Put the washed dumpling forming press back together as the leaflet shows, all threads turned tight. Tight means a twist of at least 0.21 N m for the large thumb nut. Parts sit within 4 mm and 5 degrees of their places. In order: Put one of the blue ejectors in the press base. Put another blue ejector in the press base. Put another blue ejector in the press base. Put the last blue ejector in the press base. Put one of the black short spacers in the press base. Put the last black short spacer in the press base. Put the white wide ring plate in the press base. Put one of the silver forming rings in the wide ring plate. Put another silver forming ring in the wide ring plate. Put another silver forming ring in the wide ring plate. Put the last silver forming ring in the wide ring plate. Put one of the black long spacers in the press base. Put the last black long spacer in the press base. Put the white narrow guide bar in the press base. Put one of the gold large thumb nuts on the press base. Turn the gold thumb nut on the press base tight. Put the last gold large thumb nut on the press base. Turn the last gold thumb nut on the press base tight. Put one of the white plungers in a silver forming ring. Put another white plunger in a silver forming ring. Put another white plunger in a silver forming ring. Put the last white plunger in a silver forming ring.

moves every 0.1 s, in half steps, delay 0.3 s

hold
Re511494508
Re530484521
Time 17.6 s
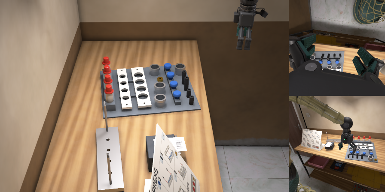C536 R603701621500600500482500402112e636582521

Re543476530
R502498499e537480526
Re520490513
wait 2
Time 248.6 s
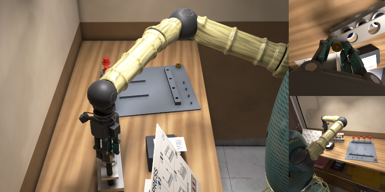C536 R469728489499600501532500595035e537664587

R502500499500446500500
hold
hold
R500500500
R500500500500502500465
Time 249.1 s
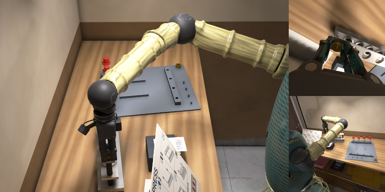C536 R469728489500600501480499598035e536668588

R500500500500504500500
R500500500500518500500
R500500500500554500500e502492499
R500500500500588500500
R500500500500602500500e505478496
R500500500500604500500e505480496
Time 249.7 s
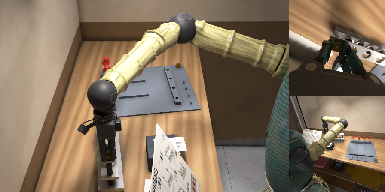C536 R469728489500600501499499600025e536667587

R500500500500606500500e506476495
R500500500500606500500e505476494
R500500500502606499500
R501500502502604499500e507470490
R501500502502604499500
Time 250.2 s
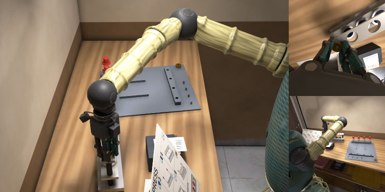C536 R469728489499600500583500556025e537661586

R501500502502604499500e508468487
R503500500502604499500e508470487
R502500499502604499500e509468486
R502500499502606499500e510466483
R503500500502606499500e511462482
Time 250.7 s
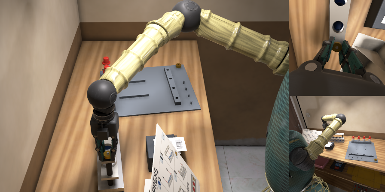C536 R469728489500600500592500461025e540652583

R503502500502604499500e512462479
R501502502502604499500e510464477
R501502502502604499500e512464476
R503502500502606499500e514462472
R503502500503606500500e516460468
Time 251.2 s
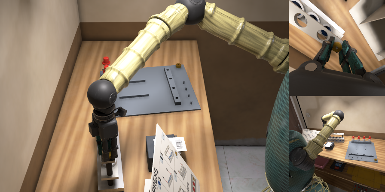C536 R469728489499600500528500404025e543642579

R503502500503604498500
R501502502502604499500e515460464
R501502502503604500500
R501504502503604500500e519460456
R501504502502604499500
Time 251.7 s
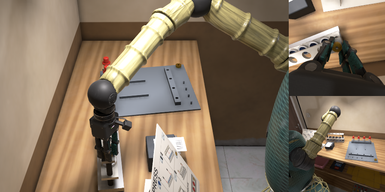C536 R469727489500600500434499425025e547631571

R501504502502604499500e520462450
R501504502503604498500e520464447
R501504502503606498500e522466443
R501504502503596500500
R501504502503556500500
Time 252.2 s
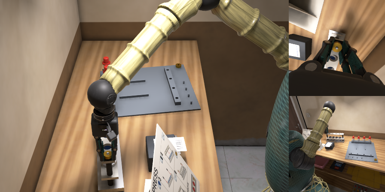C536 R469727489499600499401499513025e553621559

R501504502503518500500
hold
hold
R501504502502494499510e495506506
R501504502502482499500e492508513
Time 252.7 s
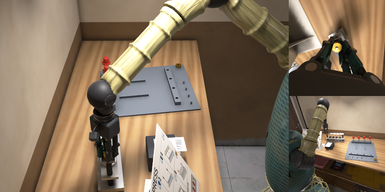C536 R469727489500600500423500564025e556616551

R500502500500448500500
R502498499500414500500e481528547
R502498499500398500500
R498500501498394501500e477538553
R500500500500394500500
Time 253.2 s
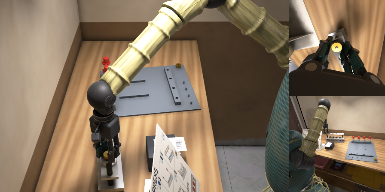C536 R469728489500600500409500540035e553620557

R502498499500394500500e477542545
R500498497499394498500
R500500500499396498500e480546540
R500500500500396500500
R500500500500394500500e484542532
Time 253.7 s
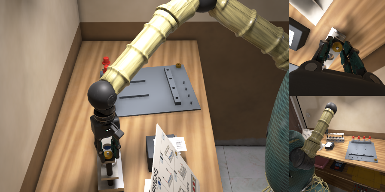C536 R469728489499600501417500445035e547630570

R502500499500394500500
R500502500500396500500e483542528
R499498498500396500500
R500500500499394498500e486540521
R502500499500394500500e487542520
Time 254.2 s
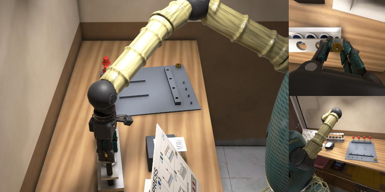C536 R469728489499600501501501400035e543642578

R500500500500396500500
R500498500500396500500e491532514
R502498499500396500500
R500502500500394500500e490536513
R500502500500394500500
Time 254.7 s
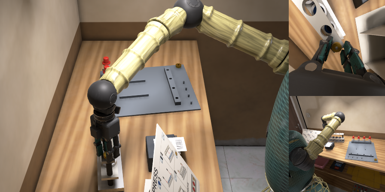C536 R469727489500600501590501456035e540652583

R499500498500396500500e492532509
R502498499500394500500
R502500499499394498500e493530508
R500500500500404500500e493530508
R500500500500440500500
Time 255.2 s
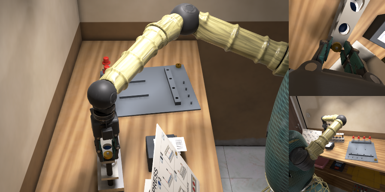C536 R469728489499600501590500543035e537660586

R500500500500478500500
hold
hold
R500500500500506500465
R500500500500516500500
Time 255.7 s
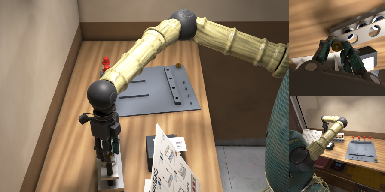C536 R469728489500600501552500585035e537664587

R500498500500550500500e503488498
R502498499500584500500e505482496
R502500499500598500500
R502500499500602500500e507470492
R500500500502602499500e507474492
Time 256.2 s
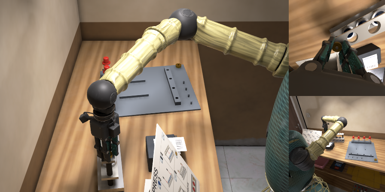C536 R469728489500600500573500568026e537662586

R501500502502602499500e507472490
R501500502502604499500e509470488
R502500499502606499500e509468486
R502500499502606499500e510464483
R502500499503606500500e510464483
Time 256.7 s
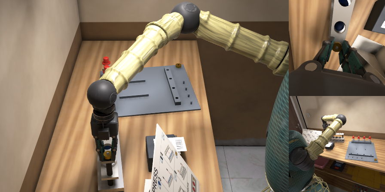C536 R469728489500600500598500479025e539654584

R503500500503606500500
R501500502500608500500e513462480
R501500502500608500500
R501500502502608499500e513462475
R503500500502606499500
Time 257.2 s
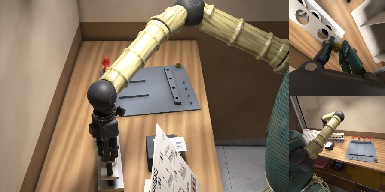C536 R469728489499600500534500406025e542644579

R503500500503606500500e516458468
R501502502503608500500
R501502502502608499500e517460462
R501500502502608499500
R501500502502608499500e520460457
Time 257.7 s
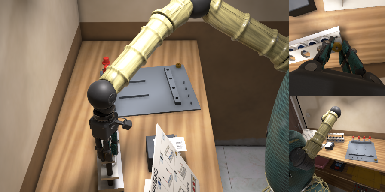C536 R469728489499600500438500421025e546632571

R501500502503578500500
R501500502501534502500
hold
hold
R501500502502504499510
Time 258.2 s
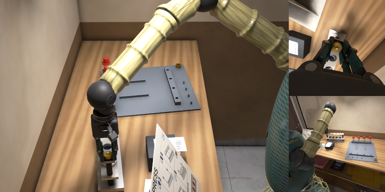C536 R469728489500600500400500492027e550625563

hold
hold
R501500502500502500500
hold
hold
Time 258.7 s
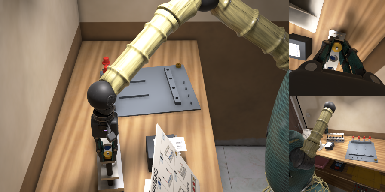C536 R469728489500600500400500494027e550624563

hold
hold
R502492499
R502466499e508490504
R504446509500498500507e515480516
R514452542500488500500e523476543
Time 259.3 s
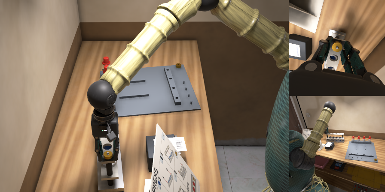C536 R469727489500600500400500494037e551624563

R525474576500480500500e527478572
R532498596500474500500e530488593
R537510602500472500500e531494597
R537514602499470498500e532500596
R537514602500470497500e536502593
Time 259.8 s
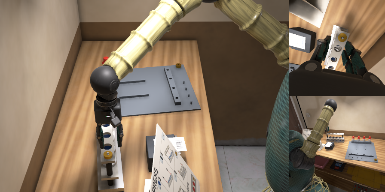C536 R473718500499600501401499484044e557619577

R538514604502472499500e538506594
R537514602500472500500e540510593
R537514602500470500500e543512593
R537514602502470499500e545516589
R537514602502472499500e550518585
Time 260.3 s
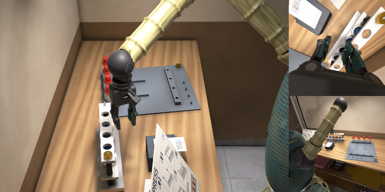C536 R483722528499600500409499458044e568619604

R537514602502472499500e553520583
R536514603502472499500e554522582
R536514603500472500500e558524579
R537514602499472498500e561526577
R537514602502470499500e563530573
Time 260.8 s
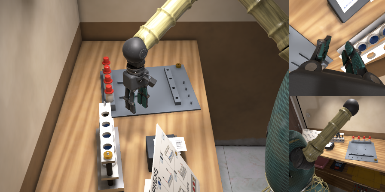C536 R494727557499600500425499434044e582625628

R536514601502472499500e563530567
R536514603502472499500e568532567
R537514602502472499500e568534564
R537514602502472499500e570536560
R536514603500470500500e571536554
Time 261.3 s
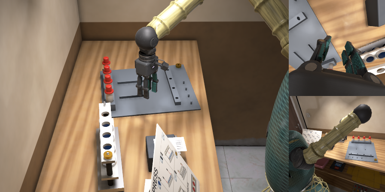C536 R505731588499600500448499415044e600633648

R536514603500470500500e573538550
R536514601502472499500e569538545
R537514602503472500500e571538541
R536514601503472500500e571538537
R536514601502472499500e568540534
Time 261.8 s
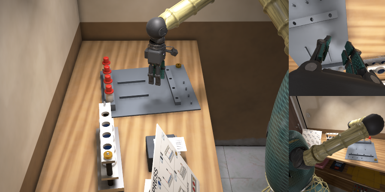C536 R515735613499600499471499404044e621644664

R536514601502472499500e566540531
R534514602500472500500e565538526
R536514601502472499500e562538523
R536512603503470500500
R536512601503472500500
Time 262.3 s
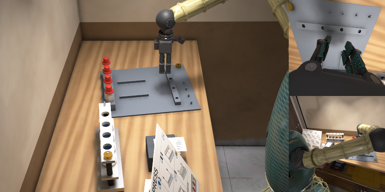C536 R527740644499600499500499400044e640655673

R537514602502472499500
R534514602502472499500e547538512
R531516594500474500500
R527526575502478499500
R519530551503484500500
